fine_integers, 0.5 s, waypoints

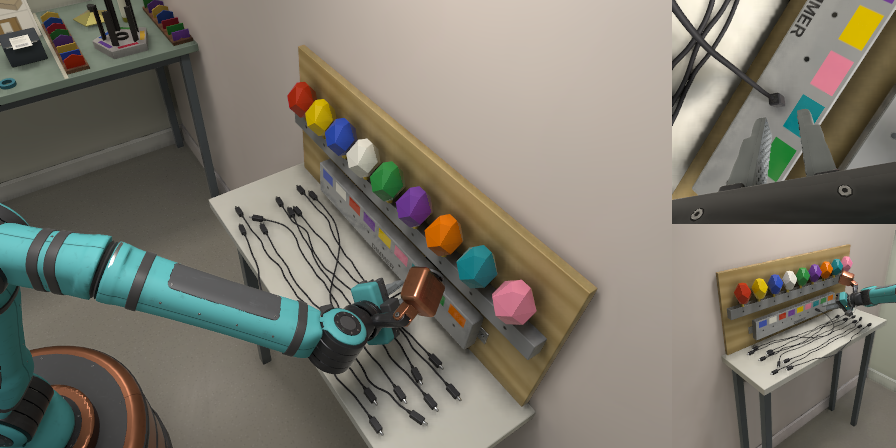R 918 -48 924, 68 61 -41, -18 68 71, 25. Camera 682 -624 1761, 13 68 -72, 98 -18 0
91753,-4843,92382,1750,21381,10076,2540

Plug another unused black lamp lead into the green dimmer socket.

91702,-9706,90942,3889,22652,5557,2540
